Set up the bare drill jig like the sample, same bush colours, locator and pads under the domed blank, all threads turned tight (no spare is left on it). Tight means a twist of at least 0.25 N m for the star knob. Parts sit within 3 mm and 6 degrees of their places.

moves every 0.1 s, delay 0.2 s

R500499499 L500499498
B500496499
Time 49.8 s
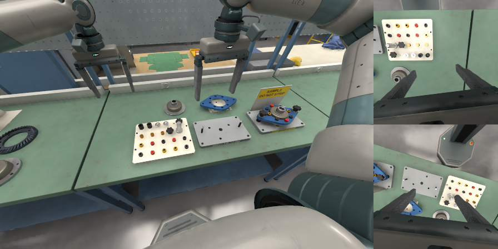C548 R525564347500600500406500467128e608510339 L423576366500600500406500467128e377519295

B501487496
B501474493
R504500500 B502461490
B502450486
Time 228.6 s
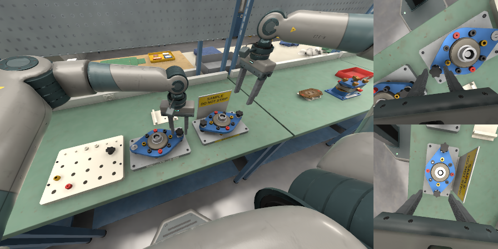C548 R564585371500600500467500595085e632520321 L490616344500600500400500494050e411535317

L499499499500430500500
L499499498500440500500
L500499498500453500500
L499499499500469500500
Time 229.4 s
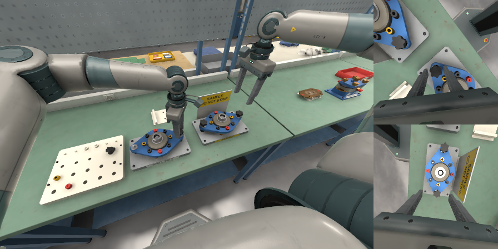C548 R564585371500600500467500595085e632520321 L490616344500600500478500402050e411531316

hold
L500499499500500499460
L500499499500500499460
L499499499500500500460
L499499499501500500490
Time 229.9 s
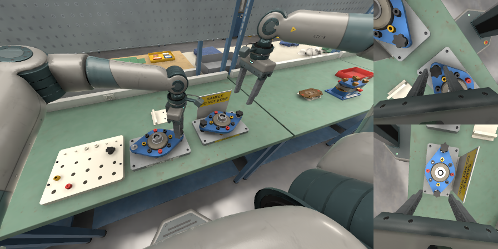C548 R564585371500600500467500595085e632520321 L490616344500600500479500402048e411531316

L499499499501512500490
L499499499501534500490e500505501
L499499499501556500500
L499499499501568500500
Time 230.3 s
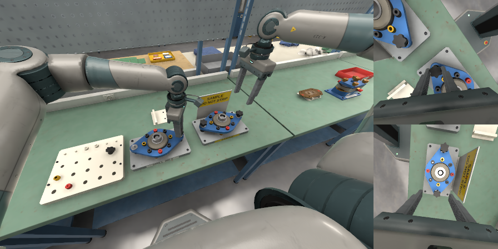C548 R564585371500600500467500595085e632520321 L490616344500600500477500403037e411531316

L499499499501571500500e499508501
L499499499501572500500
L499499499501572500500
L499499499501572500500
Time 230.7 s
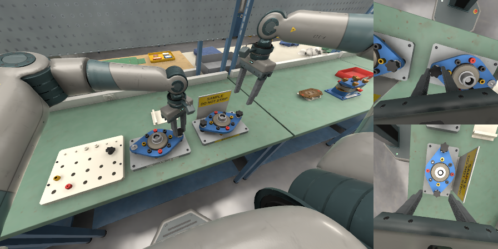C548 R563585371500600500467500595085e632520321 L490616344500600500415500448037e411534316

L499499499501572500500e499509501
L499499499501572500500
L499499499501572500500
L499499499501572500500e501506501
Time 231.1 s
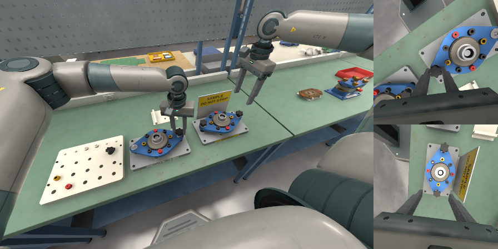C548 R563585371500600500467500595085e632520321 L490616344500600500404500528037e410537317

L499499499501572500500
L499499499501572500500
L499499499501572500500
L499499499501572500500e499505500
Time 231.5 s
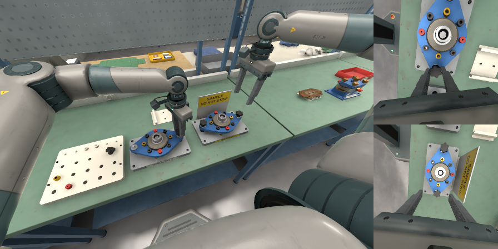C548 R563585371500600500467500595085e632520321 L490616344500600500456500590037e410539317

L499499499501573500500
L499499499501573500500
L499499499501572499500e498506500
L499499499500572499500
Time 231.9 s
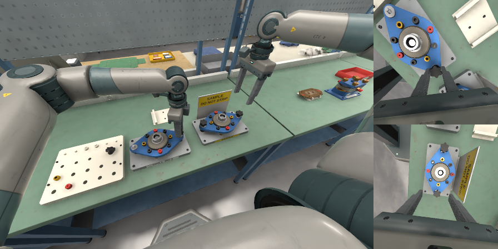C548 R563584371500600500467500595085e632520321 L490615344500600500537500593037e410541317

L499499499501572500500
L499499499501572499500e499504500
L499499499500572499500
L499499499500572499500
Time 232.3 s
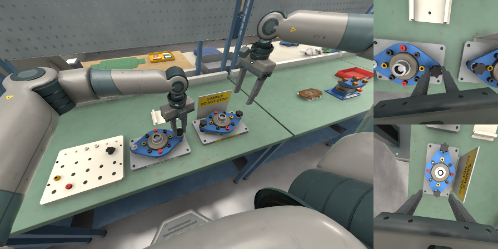C548 R563585371500600500467500595085e632520322 L490616344500600500594500535037e410543317

L499499499500566499500
L499499499500554499500
L499499499500539500500
L499499499500524500500e500500500
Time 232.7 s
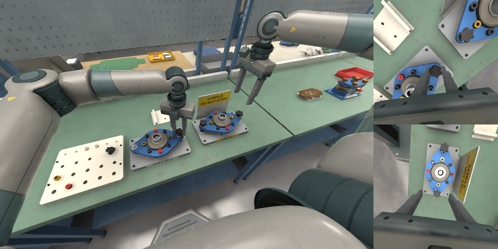C548 R563585371500600500467500595085e632520321 L490616344500600500594500465037e409544317

L499499499500513500514
hold
hold
L500499499
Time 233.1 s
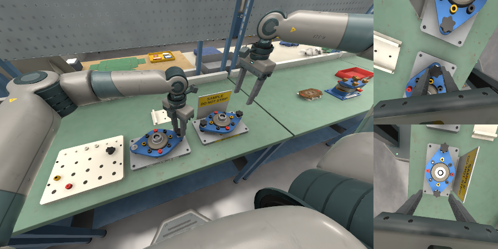C548 R563585371500600500467500595085e632520322 L490616344500600500575500433051e409544317

L500499499500487499500
L500499499500465499500
L500499498500444500500e501497500
L500499498500433500500
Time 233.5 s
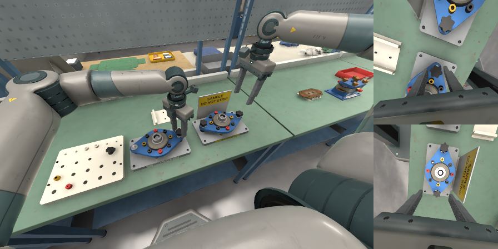C548 R564585371500600500467500595085e632520321 L490616344500600500576500435051e409544317

L500499499500429500500
L500499499500428500500
L499499499500428500500e500498500
L499499498500428500500
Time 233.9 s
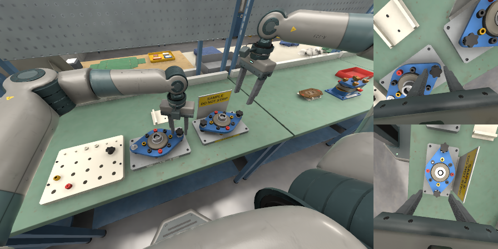C548 R564584371500600500467500595085e632520321 L490616344500600500600500498051e409543317

L499499498500428500500e501495500
L499500498499428500500
L499499499499428500500e502494500
L500499499500428500500
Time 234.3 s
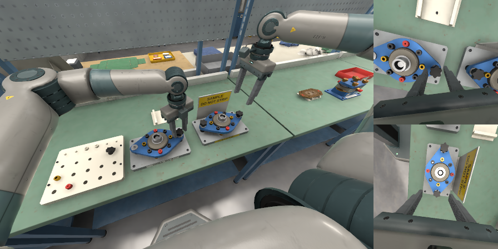C548 R564585371500600500467500595085e632520321 L490616344500600501569499572051e409542317

L500498499500428500500
L500499498500428500500
L499499499500428500500e502494500
L499499499500428500500
